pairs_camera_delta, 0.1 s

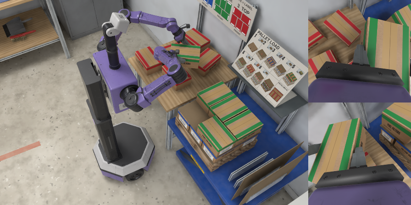R 202 -290 1985, 79 15 59, 13 90 -41, 0. L 246 -416 2073, 61 59 53, -20 76 -62, 0. Base. Camera 1705, -2 -60 -80

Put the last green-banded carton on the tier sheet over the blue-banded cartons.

R: position x=+0 y=-6 z=-1 rotation rx=+0.9 ry=-0.1 rz=-1.0 | L: position x=-1 y=+4 z=-5 rotation rx=-0.2 ry=+0.3 rz=+0.2 grip=+1 | base forward=-2 left=+0 turn_left=-0.4
